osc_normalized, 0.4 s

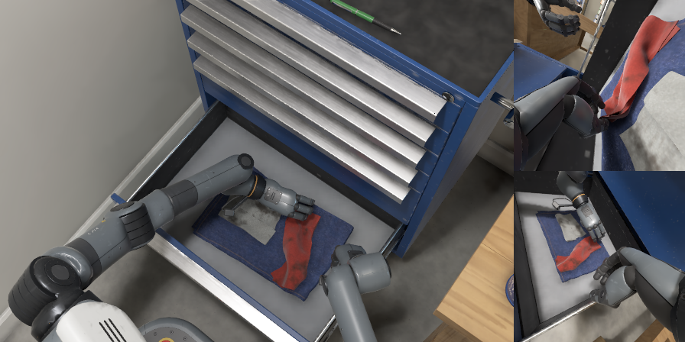R 517 -116 364, -31 -7 -95, 72 64 -28, 20, tips 17 28 124, 25 65 125, 6 65 125, -14 65 121. L 638 94 208, 46 -31 -83, -5 93 -37, 21, tips 17 -28 123, 25 -65 125, 6 -65 124, -14 -65 121. Base. Camera 145 -284 1879, 28 30 -91, 63 -77 -6

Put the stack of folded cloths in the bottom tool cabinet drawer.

[0.000, 0.000, 0.000, 0.000, 0.000, 0.000, 0.59, 0.000, 0.000, 0.000, 0.000, 0.000, 0.000, 0.000, 0.000, 0.000, 0.000, 0.000, 0.000, -0.001, 0.014, 0.023, 0.000, 0.000, 0.000, 0.28, 0.001, 0.042, 0.001, 0.007, -0.044, 0.000, 0.000, -0.044, 0.000, -0.008, -0.043, 0.000, 0.000, 0.000, 0.000]
